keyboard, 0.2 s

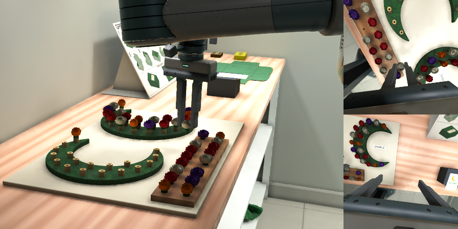R 124 215 1563, 0 100 0, 29 0 96, 128. L 56 376 1235, 0 100 1, -86 0 50, 27. Base. Camera 1317, 1 28 96, 100 -4 0

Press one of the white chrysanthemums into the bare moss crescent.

L> a31 r16 s7 e4 x27
